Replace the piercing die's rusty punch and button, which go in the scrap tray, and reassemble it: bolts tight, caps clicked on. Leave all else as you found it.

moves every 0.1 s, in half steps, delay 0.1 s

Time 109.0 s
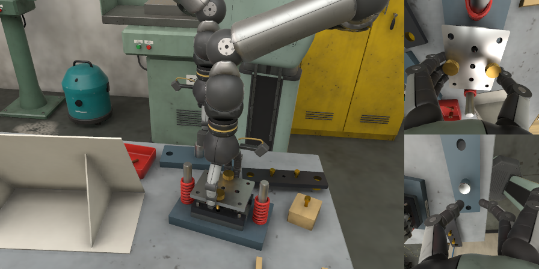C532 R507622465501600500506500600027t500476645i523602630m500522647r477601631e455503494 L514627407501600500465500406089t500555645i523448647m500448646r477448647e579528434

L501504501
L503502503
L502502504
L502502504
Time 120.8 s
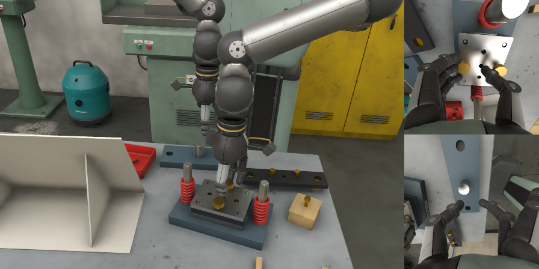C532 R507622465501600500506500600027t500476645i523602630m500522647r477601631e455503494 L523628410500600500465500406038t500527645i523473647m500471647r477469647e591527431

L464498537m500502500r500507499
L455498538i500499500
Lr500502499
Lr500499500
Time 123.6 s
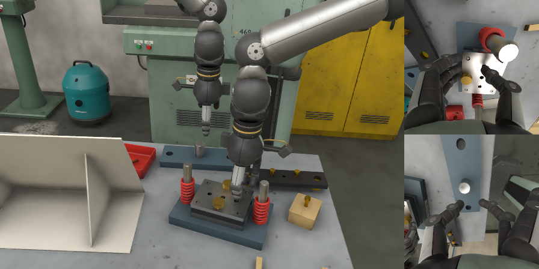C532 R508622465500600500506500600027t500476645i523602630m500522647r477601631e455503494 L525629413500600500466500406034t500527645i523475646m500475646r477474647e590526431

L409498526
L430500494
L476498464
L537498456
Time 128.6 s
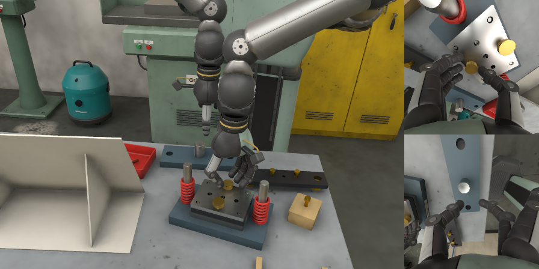C532 R508622465501600500506500600027t500476645i523602630m500522647r477601631e455503494 L519629414500600500412500452037t500529645i523475647m500475646r477475647e584522434

L493452478499466499500t500497500
L488460457499440499500t500493499
L482468446500430500500
L482476443500430500500
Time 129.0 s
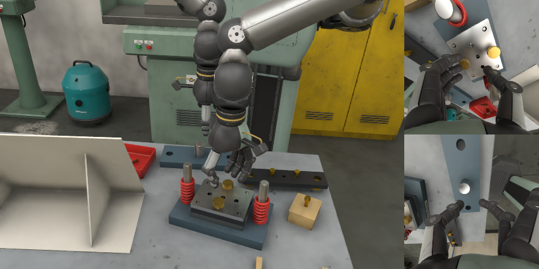C532 R508622465500600500506500600027t500476645i523602630m500522647r477601631e455502494 L517620407500600500432500427038t500530645i523475647m500474646r477475647e581521436

L485504454500442500500t500498500
L490534467500456500500
L496548486500476500500
L500544497
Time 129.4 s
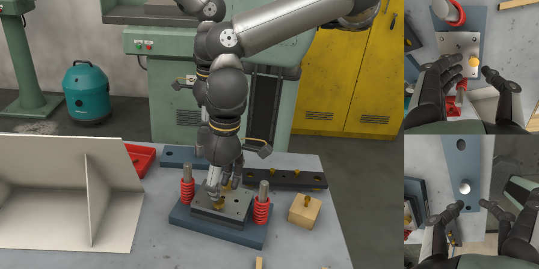C532 R507622465501600500506500600027t500476645i523602630m500522647r477601631e455503494 L514623397500600501465501406036t500528645i523475647m500474646r477475647e575529436

L501526501
hold
hold
L503498503
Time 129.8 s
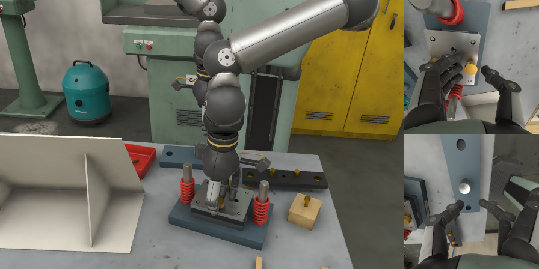C532 R508622465501600500506500600027t500476645i523602630m500522647r477601631e455502494 L513628397500600500465500406035t500527645i523475647m500474646r477475647e574531435

L497498506
L467498521
L439498531
L445500504
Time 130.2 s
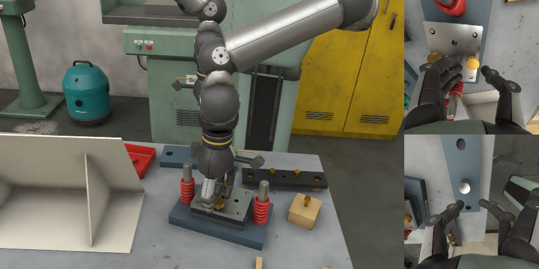C532 R508622465500600500506500600027t500476645i523602630m500522647r477601631e455502494 L507628401500600501465501406035t500527645i523475647m500474646r477475647e568532438

L477498469
L535498456
L582498460
L603498464i500507499
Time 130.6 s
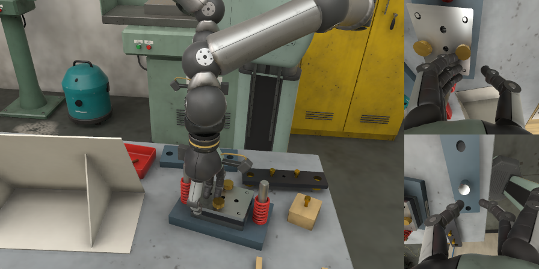C532 R507622465501600500506500600027t500476645i523602630m500522647r477601631e455503494 L509628395500600501465501406040t500527645i523467648m500470647r477475647e569534437

L588500480i500510498
L534500528i500503499m500509499
L474498568m500503500r500507499
L427496563i500499500r500502499
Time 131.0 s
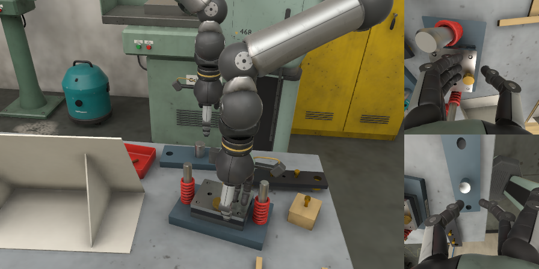C532 R508622464500600501506499600027t500476645i523602630m500522647r477601631e456503494 L517628398500600500466500406035t500527645i523475646m500475646r477474647e579531433

L409496526r500501500
L429500492t500497499
L474498460
L536498454
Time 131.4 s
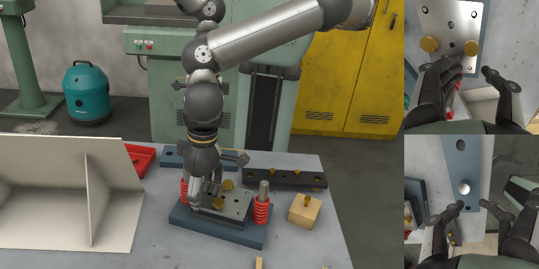C532 R507622465501600500506500600027t500476645i523602630m500522647r477601631e455502494 L503628398501600501465501406035t500528645i523475646m500475647r477475647e563536440

L582498460e568482467
L603498464i500507499
L588500480i500510499
L533498527i500503499m500509498
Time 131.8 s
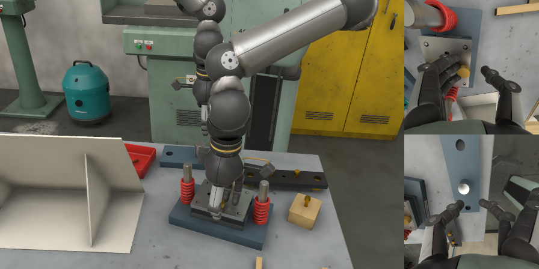C532 R508622465500600500506500600027t500476645i523602630m500522647r477601631e456503494 L519628392500600501466501406037t500527645i523474647m500472647r477469648e577531434

L475498566i500501500m500503499r500507498
L427498563r500502499
L411498527m500499500
L429500492
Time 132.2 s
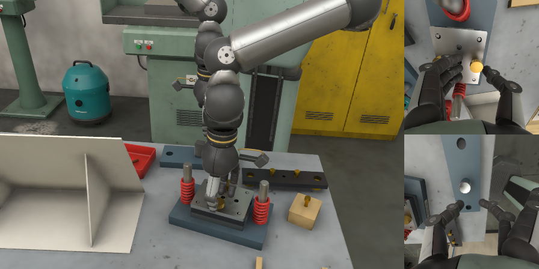C532 R508622465500600500506500600027t500476645i523602630m500522647r477601631e456503494 L507628402500600500466500406035t500528645i523475647m500475646r477475646e570532437

L473498462
L534498453
L582498460
L606498463
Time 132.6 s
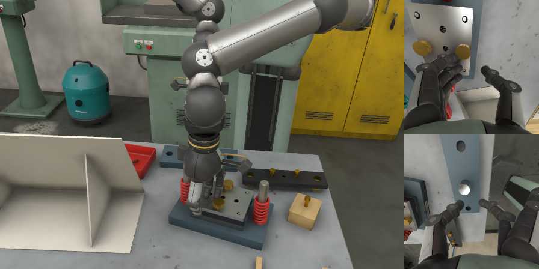C532 R507622465501600500506500600027t500476645i523602630m500522647r477601631e455503494 L509628395500600501465501406040t500528645i523467648m500470647r477475646e569534437

L588500480i500510498
L533498527i500503499m500509499r500502500
L474496568m500503500r500507499e503486503
L427496563i500499500m500501500r500502500e447502522
